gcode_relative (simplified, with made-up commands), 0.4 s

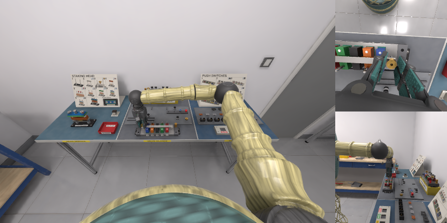R 686 72 82, 1 0 -100, 39 92 0, 28. Head -10 42. Camera 133 -15 681, 73 -12 -67, -17 -99 0

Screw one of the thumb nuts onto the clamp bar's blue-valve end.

G91 G1 X-0.3 Y0.9 Z0.1 A0.0 B0.0 C44.0 S27.8
